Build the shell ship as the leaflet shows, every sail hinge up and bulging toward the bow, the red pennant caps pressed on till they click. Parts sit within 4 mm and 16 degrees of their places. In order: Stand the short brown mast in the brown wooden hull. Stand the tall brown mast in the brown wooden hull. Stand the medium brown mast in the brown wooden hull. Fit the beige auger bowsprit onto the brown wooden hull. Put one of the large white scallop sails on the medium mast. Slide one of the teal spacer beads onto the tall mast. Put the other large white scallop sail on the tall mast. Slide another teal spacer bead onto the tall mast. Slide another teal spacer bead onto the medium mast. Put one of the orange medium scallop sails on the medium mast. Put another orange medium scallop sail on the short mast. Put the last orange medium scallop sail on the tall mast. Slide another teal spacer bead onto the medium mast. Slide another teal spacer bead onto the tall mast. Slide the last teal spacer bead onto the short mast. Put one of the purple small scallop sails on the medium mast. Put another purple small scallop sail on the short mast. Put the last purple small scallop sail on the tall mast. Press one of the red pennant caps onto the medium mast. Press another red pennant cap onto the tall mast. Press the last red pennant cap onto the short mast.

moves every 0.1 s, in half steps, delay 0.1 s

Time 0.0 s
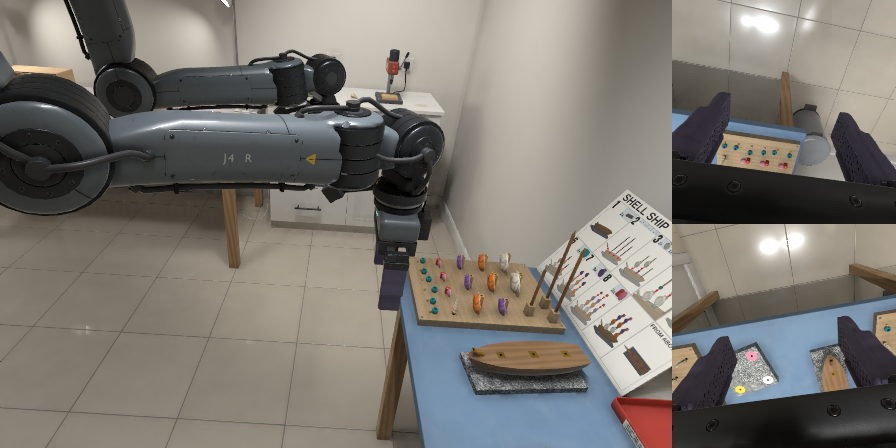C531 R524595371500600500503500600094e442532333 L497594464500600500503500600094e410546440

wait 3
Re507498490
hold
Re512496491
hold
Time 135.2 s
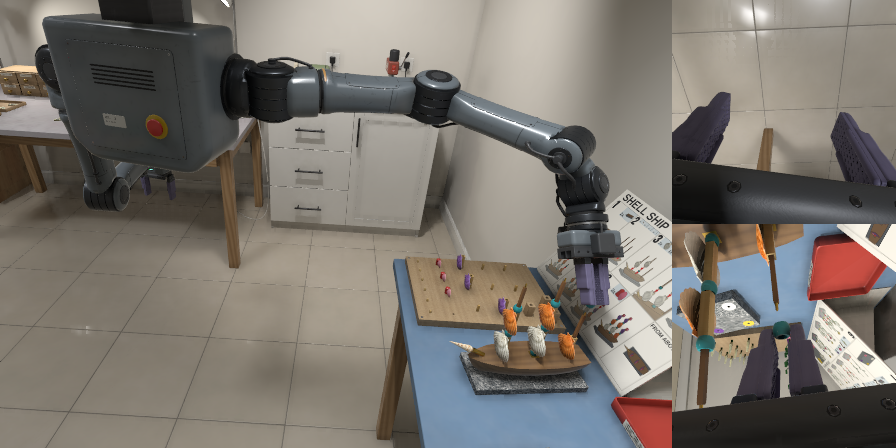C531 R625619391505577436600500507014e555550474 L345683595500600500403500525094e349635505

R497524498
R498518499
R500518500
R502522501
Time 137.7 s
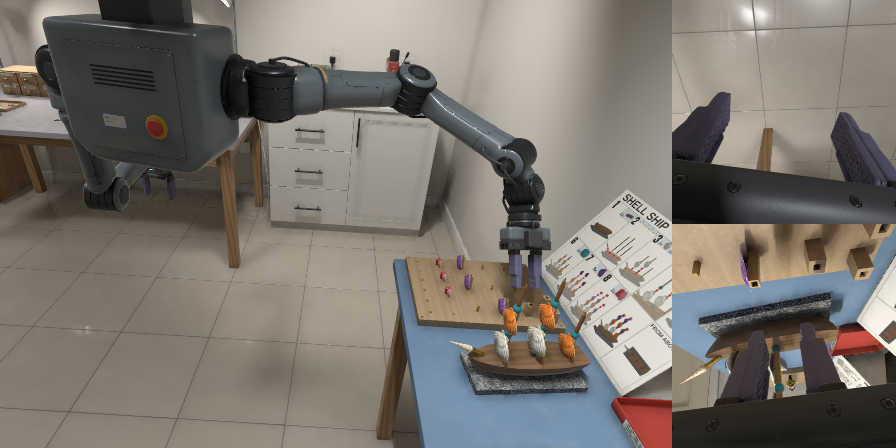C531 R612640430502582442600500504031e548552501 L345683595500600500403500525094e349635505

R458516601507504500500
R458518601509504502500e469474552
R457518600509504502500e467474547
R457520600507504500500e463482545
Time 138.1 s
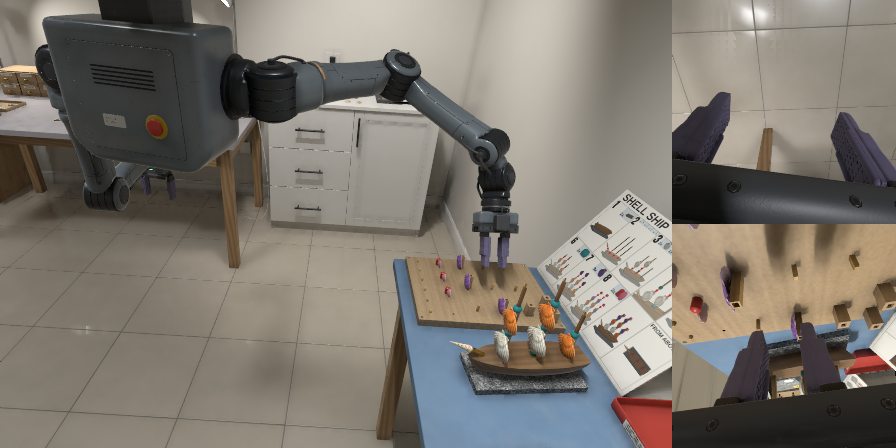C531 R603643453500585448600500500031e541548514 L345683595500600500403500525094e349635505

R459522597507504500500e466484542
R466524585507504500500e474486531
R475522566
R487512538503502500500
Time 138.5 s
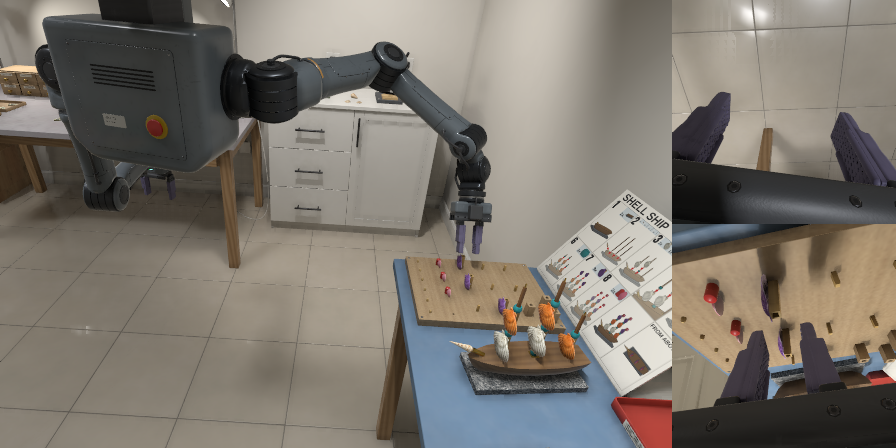C531 R595648473499588452600500498031e533544523 L345683595500600500403500525094e349635505

hold
R500500500502500501500
hold
hold
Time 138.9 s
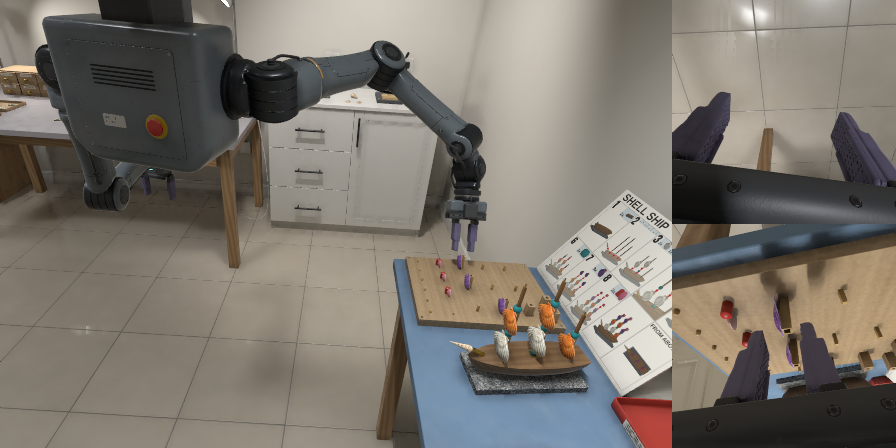C531 R594649476498588453600500497031e532544524 L345683595500600500403500525094e349635505

Re493524510
Re486552519
Re482562517
Re484562511
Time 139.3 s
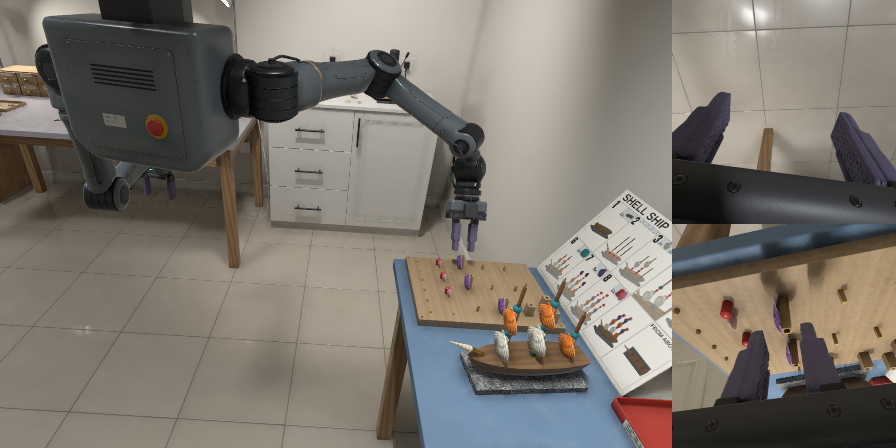C531 R594649476498588453600500497031e530549527 L345683595500600500403500525094e349635505

Re491562506
R501500498e488566499
Re486568495
Re490564490
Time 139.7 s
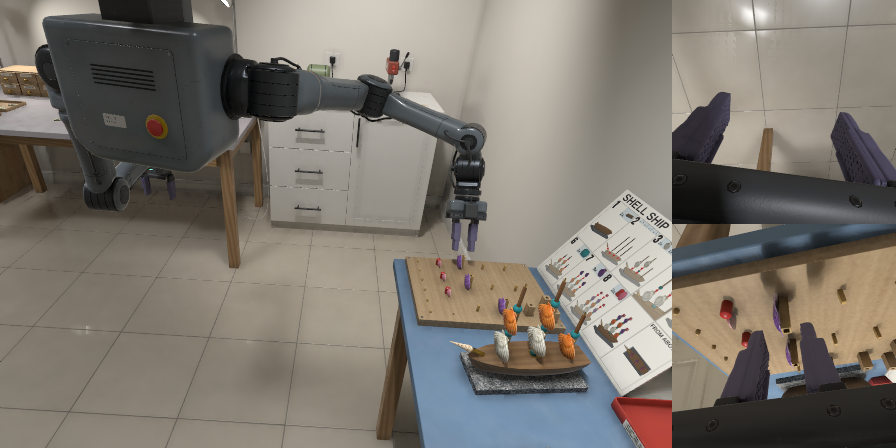C531 R594649476499588453600500497031e527564528 L345683595500600500403500525094e349635505

Re491562486
Re496562479
Re497548480
R498502499
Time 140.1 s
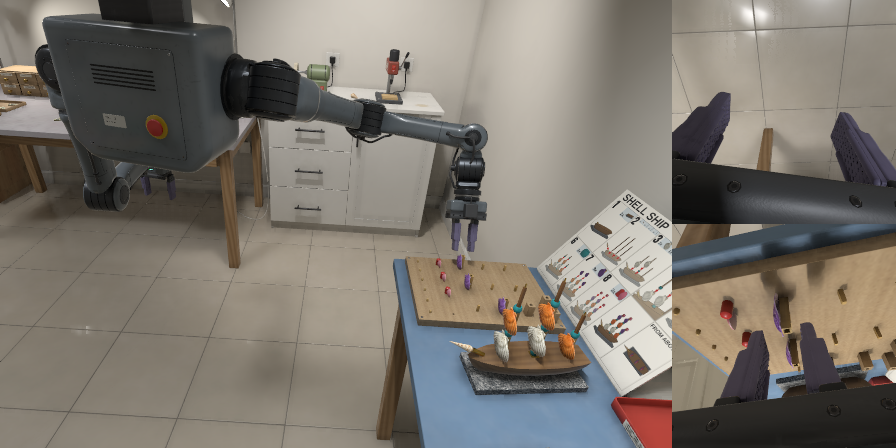C531 R594649476498588453600500497031e525578525 L345683595500600500403500525094e349635505

hold
hold
hold
hold
R501518496e501500498
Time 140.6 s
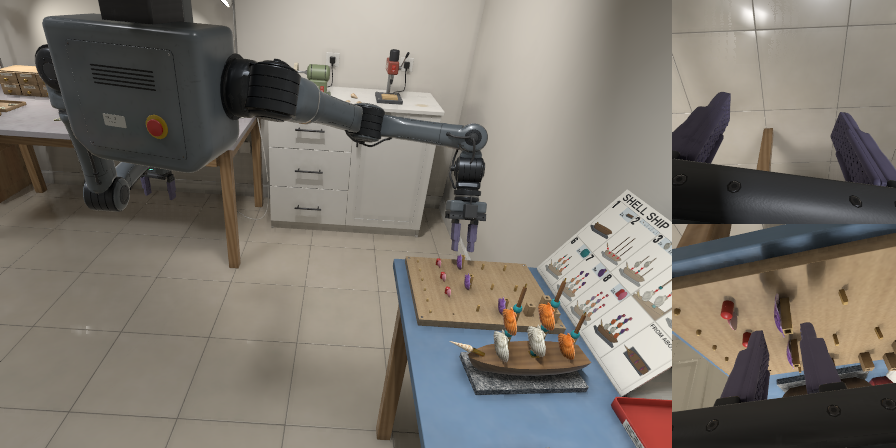C531 R594649476498588453600500497031e525581524 L345683595500600500403500525094e349635505

R500536493e504498498
R502540491e504494498
R502536491500500500469e502496497
R501524496e501496498
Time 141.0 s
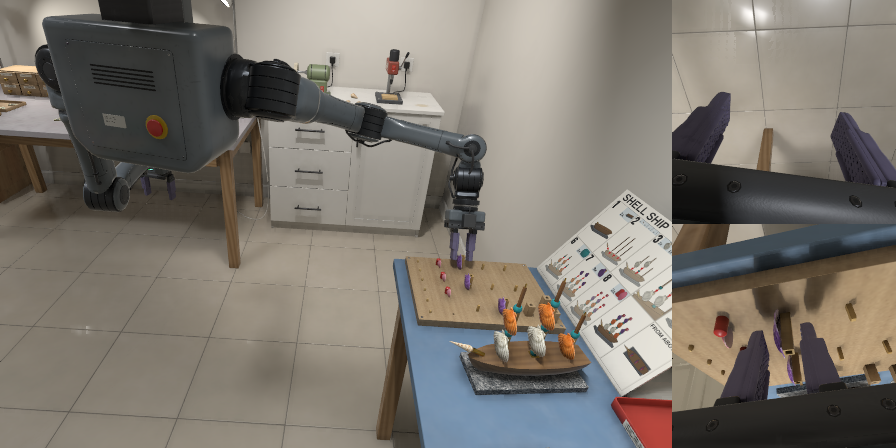C531 R594657475498588453600501497031e526580523 L345683595500600500403500525094e349635505

R501512498e502490501
hold
hold
hold
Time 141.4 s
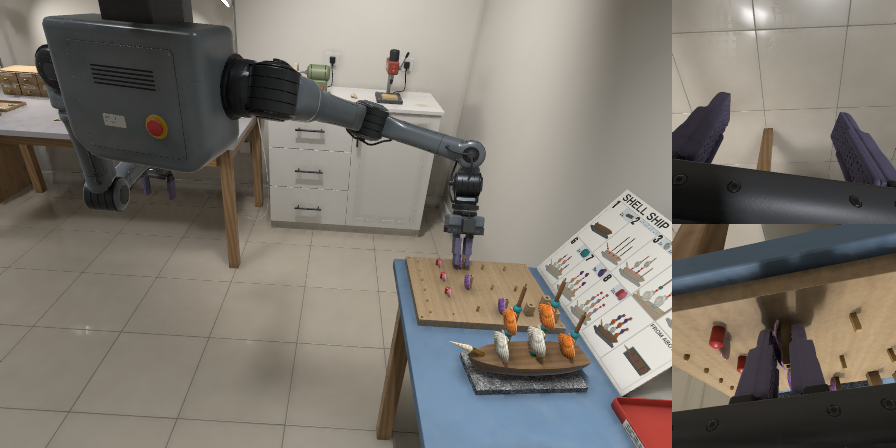C531 R594659474498588453600501497016e527579523 L345683595500600500403500525094e349635505

hold
hold
R500492500
R500480500e496482509
R500466500e499466514
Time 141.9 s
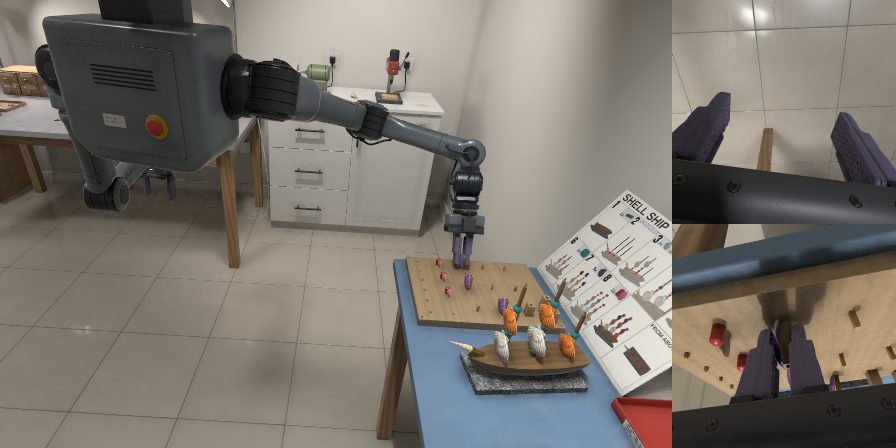C531 R594658474498588453600500497016e527578523 L345683595500600500403500525094e349635505

R501452496e501454516
R500442473498498499500e501454516
R498438446e507458508
R497438425500498500500e515464496
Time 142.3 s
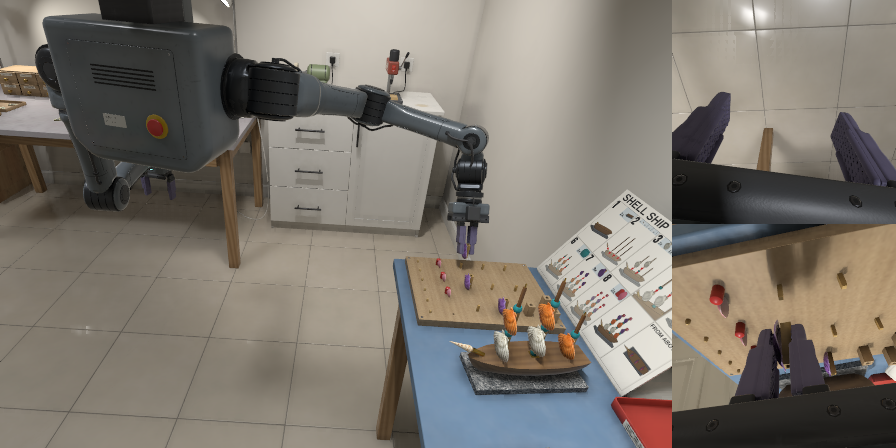C531 R594647470499588453600500498016e527569527 L345683595500600500403500525094e349635505

R498440416500496500500e518474489
R498444413499496502500e523490480
R498444413499496502500e526488475
R498446413500496500500e529466474
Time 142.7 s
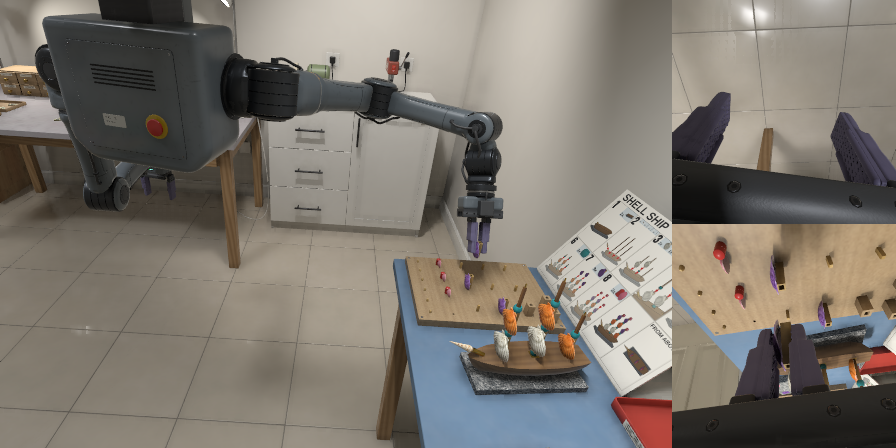C531 R593634451500588453600500501016e531564524 L345683595500600500403500525094e349635505

R499448412500496500500e534464468
R497448410
R495448411500496500500
R495448411500496500500e534462455
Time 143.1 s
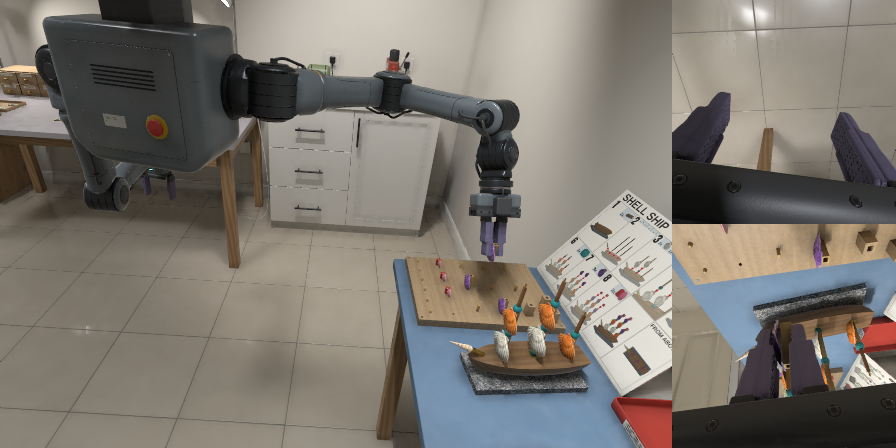C531 R593622432502588453600500504016e538558517 L345683595500600500403500525094e349635505

R497450410500496500500e536456449
R497450410
R493452410498498499500
R491452408498498499500e527472438
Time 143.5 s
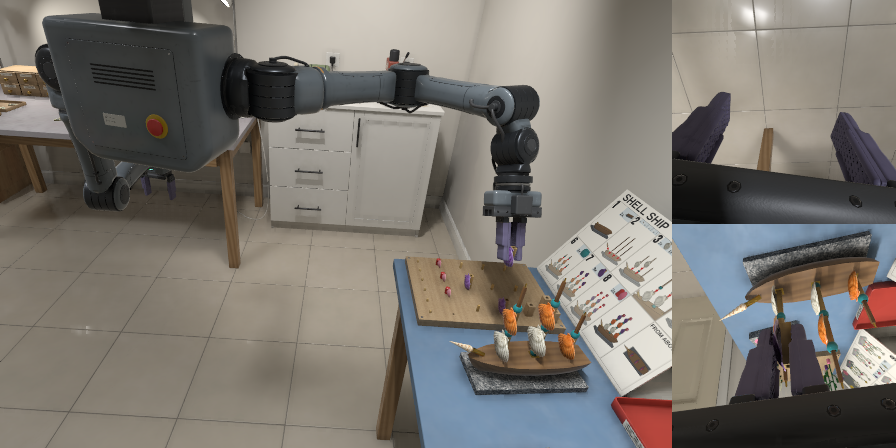C531 R591610411503588453600500506016e546551505 L345683595500600500403500525094e349635505

R492456411e525460434
R493466422e520470440
R494476438
R495486466
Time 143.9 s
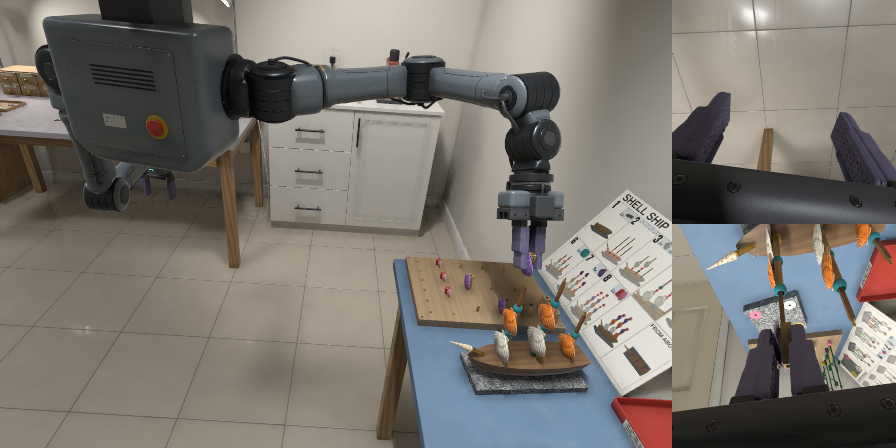C531 R590602393503588453600500507016e552544492 L345683595500600500403500525094e349635505

hold
hold
hold
R501514498
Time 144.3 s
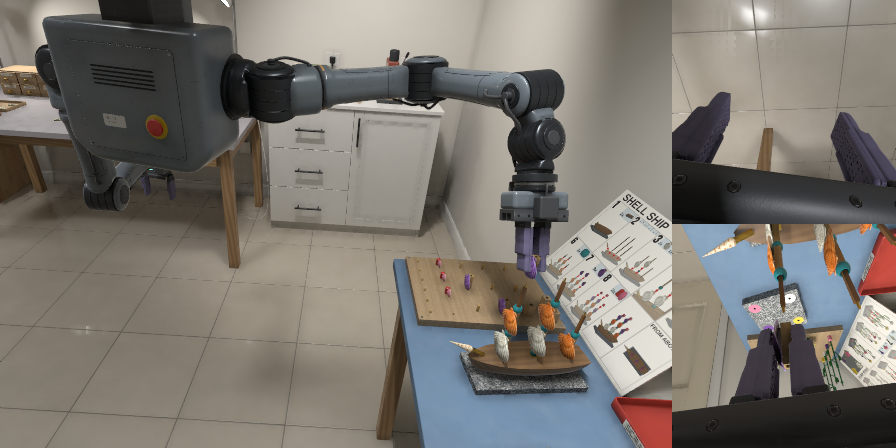C531 R589601390504588453600500507016e552544488 L345683595500600500403500525094e349635505

R500528497
R498536499
R499540502
R502548501
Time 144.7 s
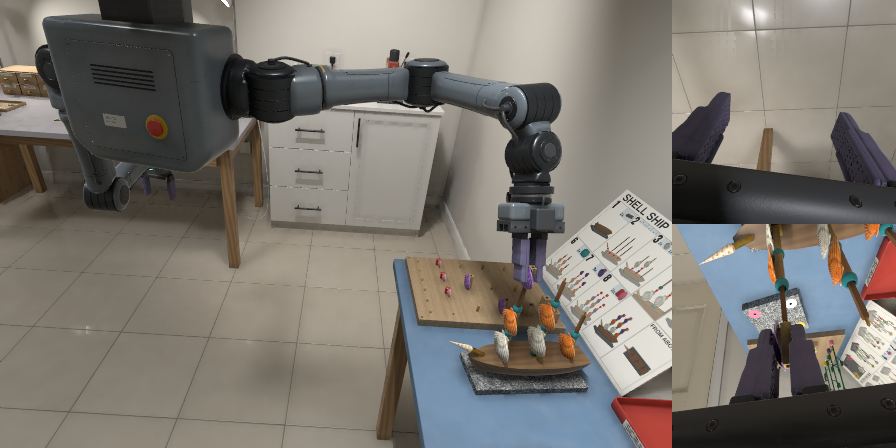C531 R589607390503588453600500507016e553545488 L345683595500600500403500525094e349635505

R502554501
R500542500
R500522500500498500515
R502510501
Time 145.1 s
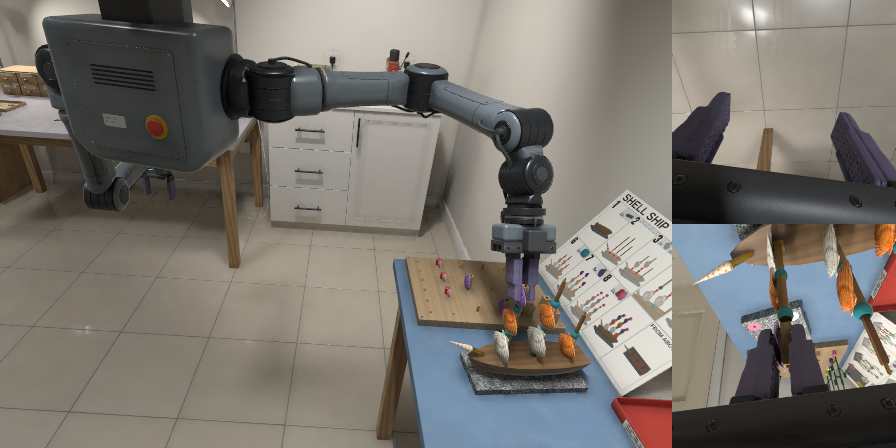C531 R589617390504588453600500507016e553548488 L345683595500600500403500525094e349635505

R500504500
R500502500
hold
hold
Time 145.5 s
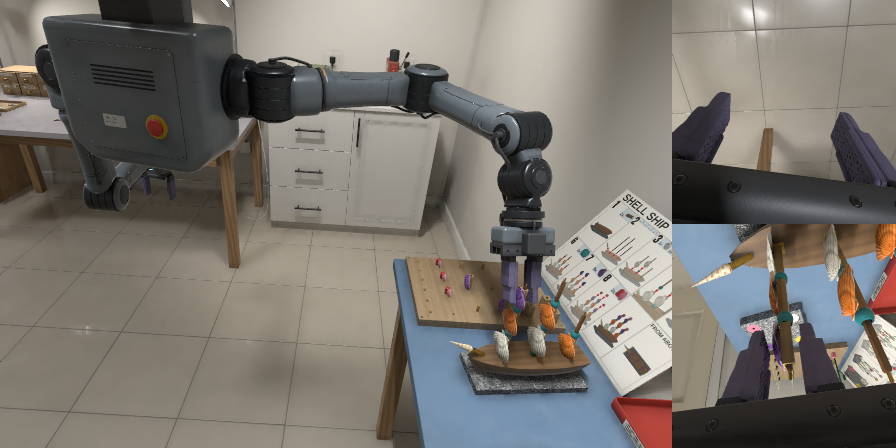C531 R589618390504588453600500508031e553548488 L345683595500600500403500525094e349635505

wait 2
R501500528502502501500
R505504559
R518520576500504500500
R528538579500506500500
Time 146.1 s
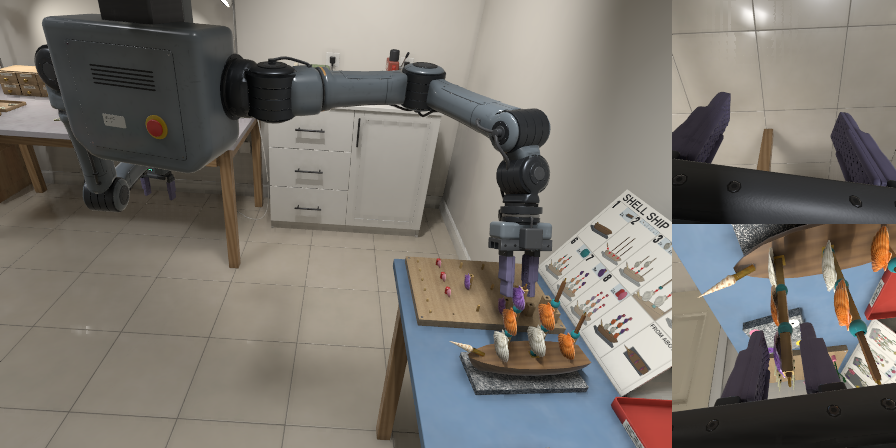C531 R590618396503589454600500507031e551548493 L345683595500600500403500525094e349635505

R535550577499506502500
R537554571497506500500
R537558571500506500500
R537562571501504498500
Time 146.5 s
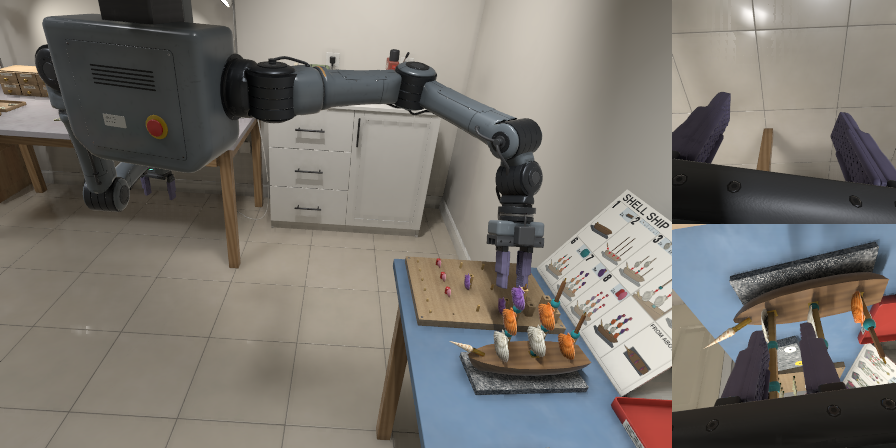C531 R597628413500588453600501502031e548550501 L345683595500600500403500525094e349635505

R533564565501504498500
R531566561500504500500
R527558550500504500500
R519548537
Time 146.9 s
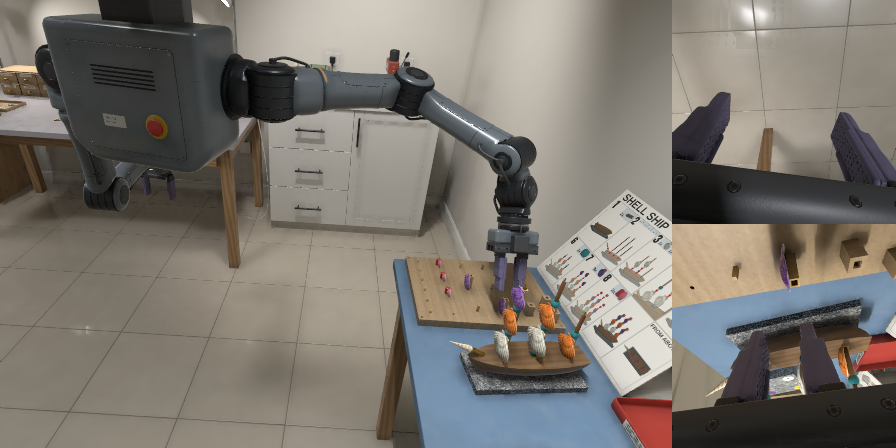C531 R605643428499588453600500498031e548554502 L345683595500600500403500525094e349635505

R511528518
hold
hold
hold
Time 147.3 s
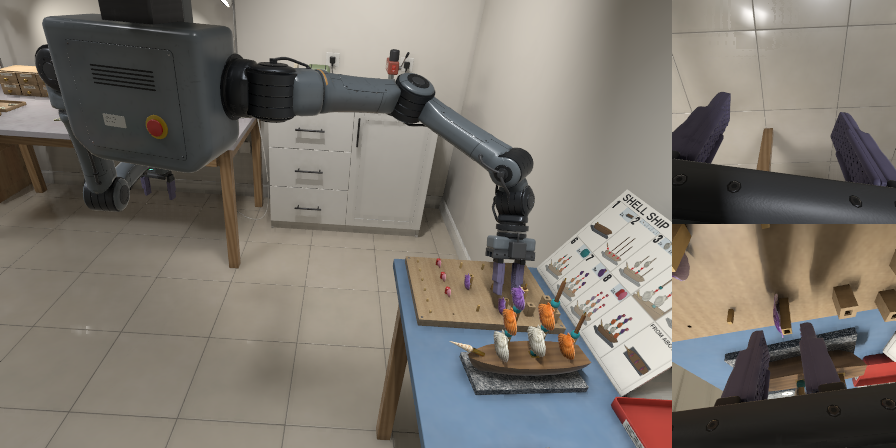C531 R608649433498588453600500497031e548557500 L345683595500600500403500525094e349635505

R500518497
R499536494500502500500
R499540492
R500536493500500500469
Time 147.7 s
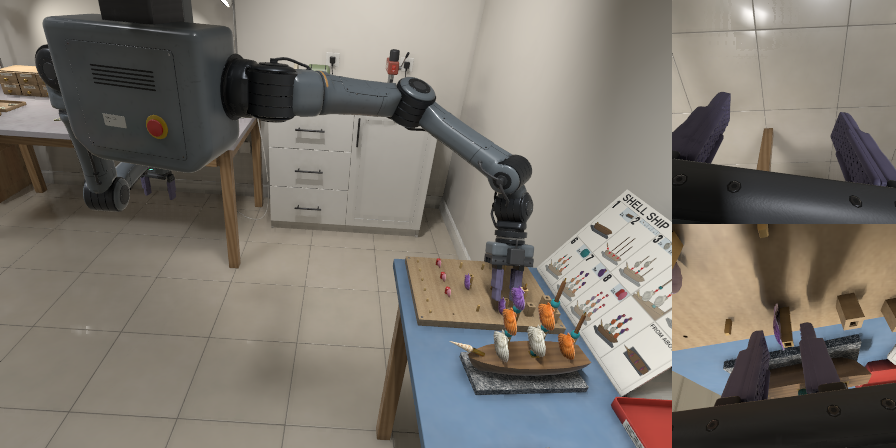C531 R608655432498588453600500497031e549559499 L345683595500600500403500525094e349635505

R501524496
R501512498
hold
R500502500
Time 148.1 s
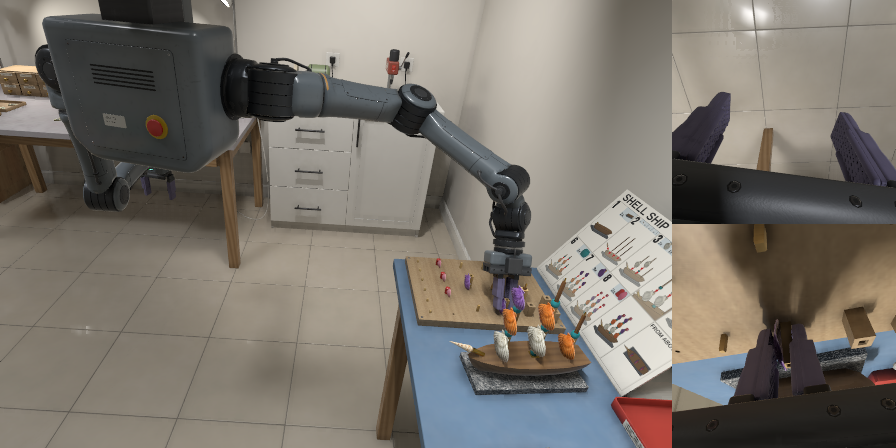C531 R608659431498588453600500497016e549562496 L345683595500600500403500525094e349635505

hold
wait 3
R500492500
R500480500
R500466500
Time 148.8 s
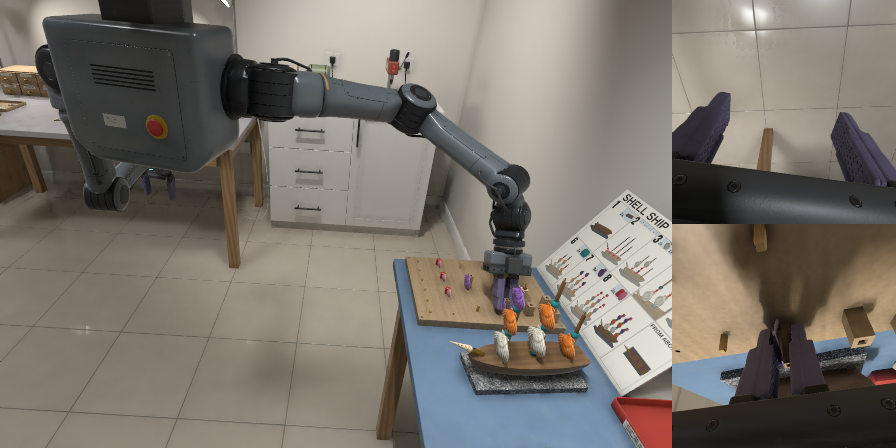C531 R608658431498588453600500497016e549562497 L345683595500600500403500525094e349635505

R501454496e498468509
R510440477500496500500
R521430453500494500500
R527428435500494500500
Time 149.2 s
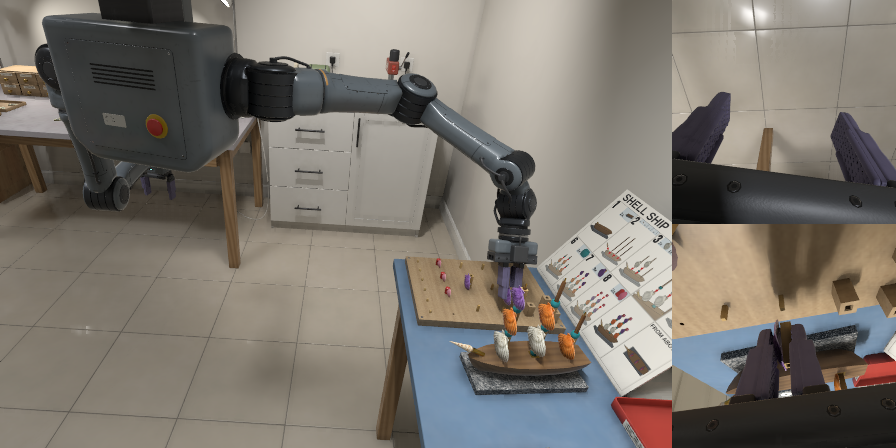C531 R609648430499588453600500498016e549556498 L345683595500600500403500525094e349635505

R531432426500492500500
R533436423500492500500
R532436421500492500500
R533438420500494500500
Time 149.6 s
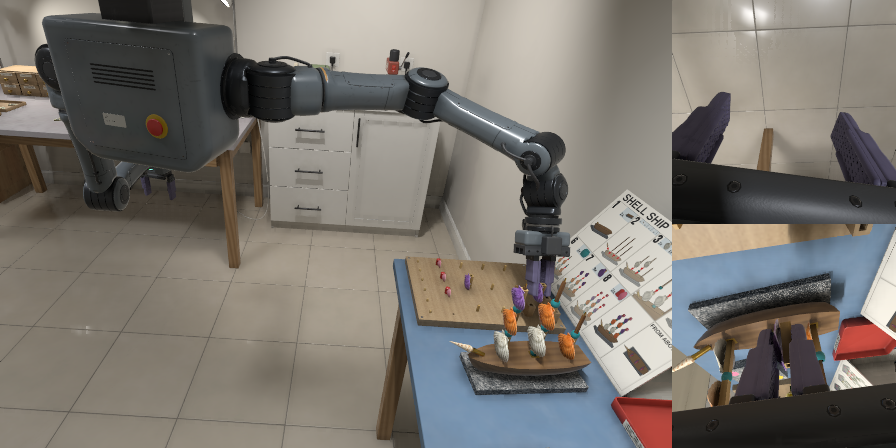C531 R615633414502588453600500504016e553551487 L345683595500600500403500525094e349635505

R533442420500496500500
R527452430
R521464446
R512482471
